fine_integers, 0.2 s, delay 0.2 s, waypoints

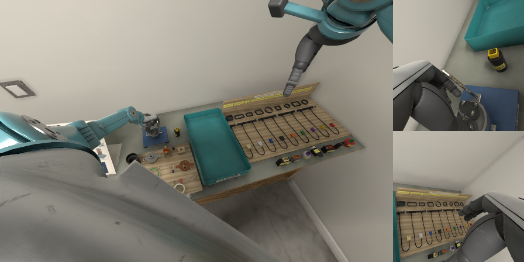R 458 22 577, 0 0 -100, 100 0 0, 96, tips 15 -12 123, 21 106 124, 4 106 125. L 401 546 83, -2 -6 -100, -99 -11 3, 31, tips 15 -15 125, 15 -78 125, 6 -44 75. Base. Camera 76 41 780, 51 33 -79, 55 -84 0
45838,2182,57693,-22217,-22207,2,9600,1501,-1199,12308,2122,10562,12426,404,10632,12533,40141,54598,8273,22901,-20578,365,3060,1497,-1536,12463,1474,-7815,12514,641,-4376,7454,0,0,0

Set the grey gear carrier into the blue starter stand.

45807,2152,57704,-22217,-22207,2,9600,1500,-1198,12309,2123,10560,12426,403,10630,12534,40074,54616,7771,22906,-20576,341,3090,1530,-1619,12446,1470,-7821,12511,639,-4379,7487,4,3,-5
